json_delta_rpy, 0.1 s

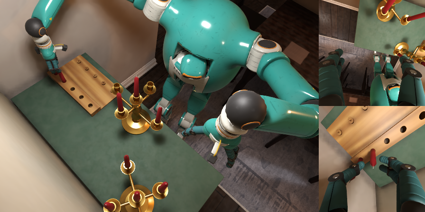R 410 -557 158, -1 0 -100, 69 73 -1, 34, tips 0 -26 145, 12 25 146, -12 25 146. L 489 208 441, 0 0 -100, 0 -100 0, 126, tips 0 75 145, 12 -74 147, -12 -74 147. Base. Camera 746 138 1014, -44 -17 -88, -52 85 10

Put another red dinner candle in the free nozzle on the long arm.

{"right": {"position": {"x": 0.2, "y": -0.3, "z": -7.8}}}
